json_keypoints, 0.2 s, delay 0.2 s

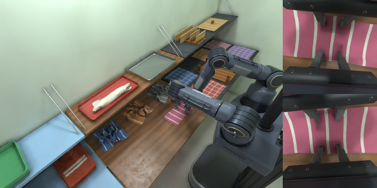R 428 -8 16, 17 2 -98, 8 -100 0, 38. L 514 -2 15, -17 -2 -98, -8 100 0, 40. Base. Camera 45 778 1013, 56 -47 -69, -71 -70 -10
{"right": {"points": [407.2, -10.2, 134.0, 425.5, 20.7, 15.8, 430.1, -37.5, 15.7]}, "left": {"points": [535.3, -0.4, 133.5, 512.0, 27.4, 15.3, 516.6, -32.0, 15.5]}, "base": [0.0, 0.0, 0.000]}

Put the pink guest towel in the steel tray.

{"right": {"points": [406.9, -10.4, 130.8, 425.3, 17.1, 12.6, 429.4, -34.1, 12.5]}, "left": {"points": [535.8, 0.1, 131.8, 512.4, 24.8, 13.6, 517.0, -29.1, 13.8]}, "base": [0.0, -0.3, 0.000]}
